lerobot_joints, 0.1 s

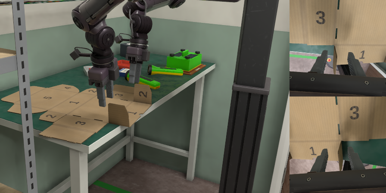R joints 46 26 -86 103 -68 -37 153, 309 15 87, 0 22 -98, 1 -98 -22, 44. L joints 15 70 -51 115 -59 -22 117, 308 251 88, 1 -21 -98, 1 -98 21, 44. Torso joints 856. Base. Camera -151 1157 458, 32 -89 -33, -93 -36 4
{"right_j1.pos": 46.4, "right_j2.pos": 25.6, "right_j3.pos": -85.6, "right_j4.pos": 103.1, "right_j5.pos": -67.6, "right_j6.pos": -37.0, "right_j7.pos": 153.0, "right_grip.pos": 40, "left_j1.pos": 14.7, "left_j2.pos": 69.7, "left_j3.pos": -50.6, "left_j4.pos": 115.3, "left_j5.pos": -59.0, "left_j6.pos": -22.0, "left_j7.pos": 117.5, "left_grip.pos": 40, "t1.pos": 855.9, "forward.pos": 0.0, "left.pos": 0.0, "turn_left.pos": 0.0}

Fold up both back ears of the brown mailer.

{"right_j1.pos": 50.4, "right_j2.pos": 23.8, "right_j3.pos": -85.1, "right_j4.pos": 96.1, "right_j5.pos": -70.3, "right_j6.pos": -32.8, "right_j7.pos": 151.1, "right_grip.pos": 40, "left_j1.pos": 20.7, "left_j2.pos": 63.9, "left_j3.pos": -50.2, "left_j4.pos": 107.2, "left_j5.pos": -65.9, "left_j6.pos": -22.9, "left_j7.pos": 116.2, "left_grip.pos": 41, "t1.pos": 856.3, "forward.pos": 0.1, "left.pos": 0.1, "turn_left.pos": 0.0}
